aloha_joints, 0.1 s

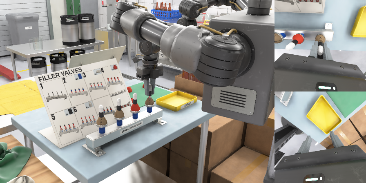R joints 123 51 -126 122 -72 12 112, 440 -361 210, 0 0 -100, 71 -71 0, 62. L joints 101 -14 -107 79 -73 14 161, 475 -89 154, 0 0 -100, -39 -92 0, 17. Torso joints 805. Base. Camera -142 911 615, 53 -77 -36, -83 -56 0
[1.765, -0.249, -1.860, 1.385, -1.271, 0.243, 2.814, 0.15, 2.142, 0.887, -2.197, 2.133, -1.253, 0.210, 1.952, 0.56, 0.805, 0.000, 0.000, 0.000]

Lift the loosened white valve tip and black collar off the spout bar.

[1.817, -0.249, -1.841, 1.386, -1.293, 0.297, 2.726, 0.07, 2.142, 0.887, -2.196, 2.134, -1.253, 0.210, 1.952, 0.56, 0.805, 0.000, 0.000, 0.000]
